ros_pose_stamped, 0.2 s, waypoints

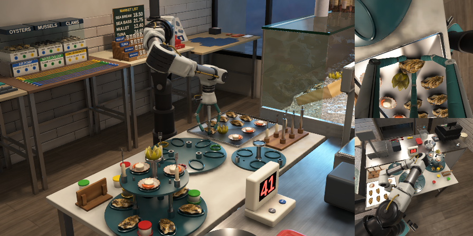R 301 -274 18, 0 0 -100, -22 98 0, 50, tips 0 -32 200, 26 15 199, -29 17 199. Base. Camera 602 -2171 820, -22 91 -36, 97 23 -2
pose: {position: {x: 0.3013, y: -0.2745, z: 0.0179}, orientation: {x: 0.109, y: -0.994, z: 0.000, w: 0.001}}
gripper: {position: 0.0502}
thumb: {thumb_x: 0.0000, thumb_y: -0.0315, thumb_z: 0.1997}
index: {index_x: 0.0259, index_y: 0.0146, index_z: 0.1992}
middle: {middle_x: -0.0287, middle_y: 0.0169, middle_z: 0.1994}
base: {forward: 0.0000, left: 0.0000, turn_left: 0.000}

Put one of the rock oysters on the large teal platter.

pose: {position: {x: 0.3016, y: -0.2787, z: 0.0681}, orientation: {x: 0.114, y: -0.993, z: 0.001, w: 0.001}}
gripper: {position: 0.0340}
thumb: {thumb_x: 0.0000, thumb_y: -0.0281, thumb_z: 0.1986}
index: {index_x: 0.0237, index_y: 0.0137, index_z: 0.1981}
middle: {middle_x: -0.0230, middle_y: 0.0129, middle_z: 0.1984}
base: {forward: 0.0000, left: -0.0009, turn_left: 0.000}
